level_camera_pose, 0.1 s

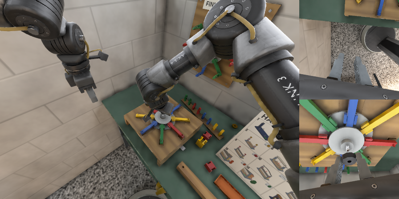R 71 502 386, 23 90 38, -86 0 51, 30. L -213 328 320, 0 100 0, 52 0 -86, 24. Base. Head 0 47. Camera 665, 0 73 68, 100 0 0
R518625346523590538414500551030 L447582330500600500552500414024 B500500500 E500500

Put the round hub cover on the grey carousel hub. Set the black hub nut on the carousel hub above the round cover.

R518627346523590538414500551000
